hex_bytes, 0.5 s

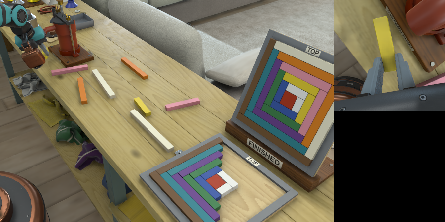R -531 661 1299, 19 90 39, 93 -29 23, 20. Base. Camera 719, -1 60 80, 100 1 0

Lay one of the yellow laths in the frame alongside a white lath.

376ADB6417ED7809B2FED800800800
